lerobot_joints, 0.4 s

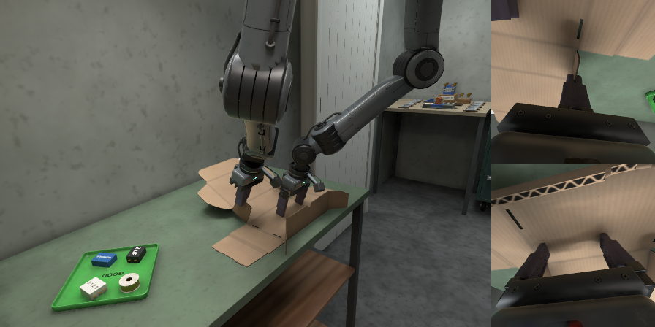R joints -6 7 -40 67 13 -46 32, 317 -102 18, 27 -1 -96, 3 100 -1, 93. L joints 7 11 -57 71 11 -52 48, 394 50 77, 39 -1 -92, 2 100 0, 2. Torso joints 772. Base. Camera -206 640 483, 66 -68 -32, -73 -68 -6
{"right_j1.pos": -6.3, "right_j2.pos": 7.1, "right_j3.pos": -40.2, "right_j4.pos": 67.3, "right_j5.pos": 13.2, "right_j6.pos": -45.8, "right_j7.pos": 32.0, "right_grip.pos": 99, "left_j1.pos": 7.0, "left_j2.pos": 11.5, "left_j3.pos": -57.4, "left_j4.pos": 70.8, "left_j5.pos": 11.2, "left_j6.pos": -51.5, "left_j7.pos": 47.7, "left_grip.pos": 2, "t1.pos": 772.2, "forward.pos": 0.0, "left.pos": 0.0, "turn_left.pos": 0.0}

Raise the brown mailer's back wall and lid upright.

{"right_j1.pos": -5.3, "right_j2.pos": 6.1, "right_j3.pos": -41.8, "right_j4.pos": 63.6, "right_j5.pos": 15.3, "right_j6.pos": -45.1, "right_j7.pos": 31.9, "right_grip.pos": 100, "left_j1.pos": 4.7, "left_j2.pos": 14.8, "left_j3.pos": -65.1, "left_j4.pos": 74.4, "left_j5.pos": 19.2, "left_j6.pos": -49.9, "left_j7.pos": 48.1, "left_grip.pos": 3, "t1.pos": 771.3, "forward.pos": -0.1, "left.pos": -0.1, "turn_left.pos": 0.0}
